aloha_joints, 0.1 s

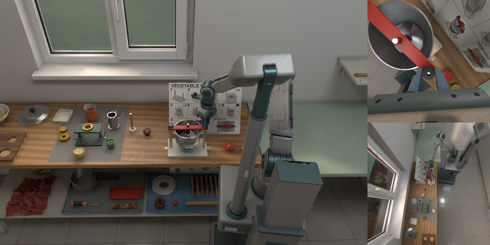R joints 5 41 63 112 -45 56 -160, 404 304 186, 0 0 -100, 86 -51 0, 27. Torso joints 498. Base. Camera -811 312 1272, 74 7 -67, 10 -99 1
[0.092, 0.711, 1.096, 1.960, -0.782, 0.972, -2.789, 0.24, 0.498, 0.000, 0.000, 0.000]

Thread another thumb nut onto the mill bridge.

[0.056, 0.679, 1.039, 1.957, -0.736, 0.943, -2.581, 0.00, 0.497, 0.000, 0.000, 0.000]
